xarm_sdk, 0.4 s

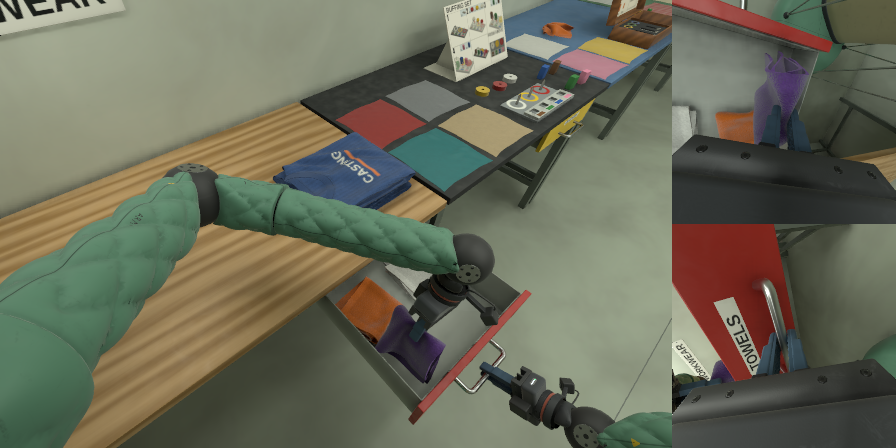R 391 -357 686, 68 57 -47, -36 -30 -88, 12. L 422 -175 832, -22 26 -94, -60 73 34, 11. Base. Head 0 48. Camera 138 -7 1491, 66 0 -75, 0 -100 0
right.set_servo_cartesian([390.6, -356.8, 685.7, -117.8, 0.0, -50.2])
right.set_gripper_position(91)
left.set_servo_cartesian([421.8, -175.5, 832.1, 160.2, -0.3, -140.5])
left.set_gripper_position(83)
base.move(0.0, 0.0, 0.0)
head.move(-0.1, 48.1)

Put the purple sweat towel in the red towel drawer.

right.set_servo_cartesian([390.7, -358.2, 684.5, -118.0, 0.3, -50.4])
right.set_gripper_position(3)
left.set_servo_cartesian([417.5, -172.8, 810.7, 156.5, -0.1, -140.5])
left.set_gripper_position(49)
